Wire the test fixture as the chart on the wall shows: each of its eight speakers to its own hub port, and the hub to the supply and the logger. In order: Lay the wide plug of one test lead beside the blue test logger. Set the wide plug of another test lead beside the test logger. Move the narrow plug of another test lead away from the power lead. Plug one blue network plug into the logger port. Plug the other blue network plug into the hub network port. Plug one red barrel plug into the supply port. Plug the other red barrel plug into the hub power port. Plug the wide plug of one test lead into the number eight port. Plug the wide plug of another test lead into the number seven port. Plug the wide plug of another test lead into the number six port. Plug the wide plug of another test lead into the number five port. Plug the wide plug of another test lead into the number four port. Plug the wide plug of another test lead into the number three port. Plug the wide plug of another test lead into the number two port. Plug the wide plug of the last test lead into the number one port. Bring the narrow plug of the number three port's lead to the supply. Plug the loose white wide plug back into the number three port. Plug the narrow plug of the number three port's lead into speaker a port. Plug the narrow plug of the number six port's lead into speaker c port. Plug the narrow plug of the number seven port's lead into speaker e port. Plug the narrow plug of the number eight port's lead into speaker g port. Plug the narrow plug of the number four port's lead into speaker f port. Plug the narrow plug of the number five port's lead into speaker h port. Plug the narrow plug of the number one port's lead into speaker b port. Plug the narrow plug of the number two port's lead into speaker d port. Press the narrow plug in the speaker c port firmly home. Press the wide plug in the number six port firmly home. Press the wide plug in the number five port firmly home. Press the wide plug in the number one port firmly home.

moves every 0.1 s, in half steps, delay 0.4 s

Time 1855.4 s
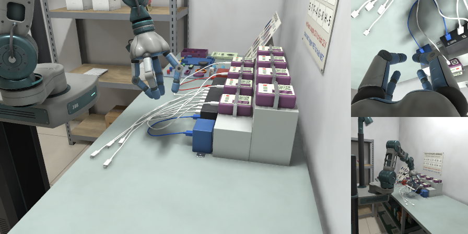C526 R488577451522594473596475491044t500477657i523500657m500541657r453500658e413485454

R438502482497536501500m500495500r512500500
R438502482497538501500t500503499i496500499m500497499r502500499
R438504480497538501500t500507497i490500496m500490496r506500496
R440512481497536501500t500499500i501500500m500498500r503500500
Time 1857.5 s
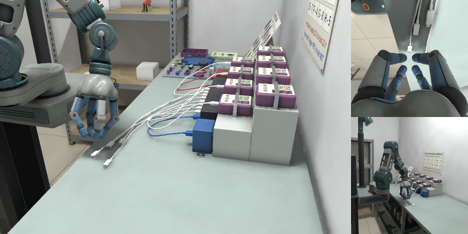C526 R444602437486591460548471417025t500478657i522500657m500522657r477500657e410487457

R499526497501504503500
R500518500
R500512500
hold
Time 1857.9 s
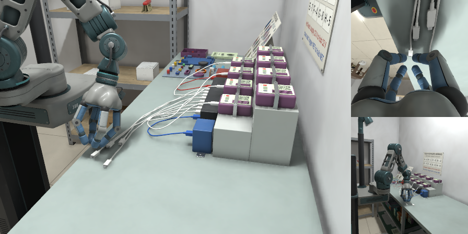C526 R444609436475590465543478412025t500478657i522500657m500522657r477500657e421492456

R500502500
hold
hold
hold
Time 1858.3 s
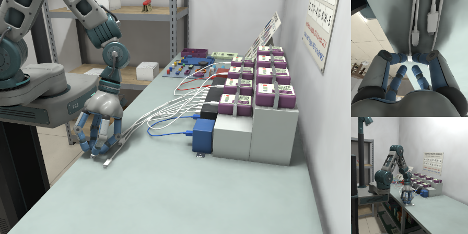C526 R444613436474590465542478412025t500478657i522500657m500522657r477500657e423494457

Rt500504500i495500500m500496500r505500500
hold
Rt500504500i495500500m500496500r505500500
Rt500504500i495500500m500496500r505500500
Rt500504500i495500500m500496500r505500500
Rt500505500i495500500m500496500r505500500
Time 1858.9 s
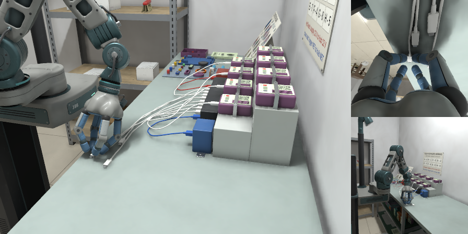C526 R444613436474590465542478412019t500481657i519500657m500519657r481500658e424494457

Rt500505500i494500500m500495500r505500500
Rt500499500i494500500m500495500r505500500
Rt500499499i499500499m500495500r505500500
Rm500495500r506500500
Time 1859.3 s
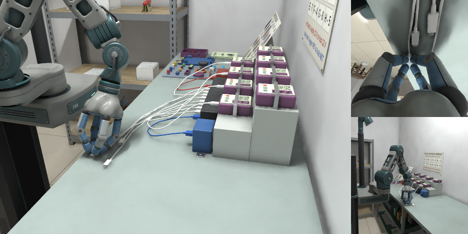C526 R444613436474590465542478412011t500485658i514500658m500515657r486500658e423494457

Rm500494499
Rt500503499i494500498m500495497r505500497
Rt500506497i489500495m500490494r510500493
Rt500509496i485500493m500486492r514500491
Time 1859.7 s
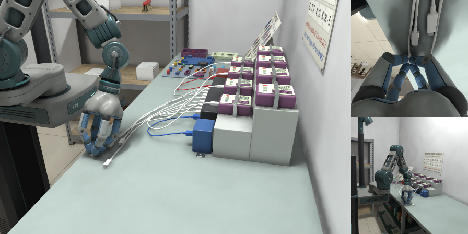C526 R444613436474590465542478412009t500484658i513500658m500512658r489500659e423494457

Rm500487492
Rt500508496i486500493m500488493r512500493
Rt500509496i485500493m500487493r513500493
hold
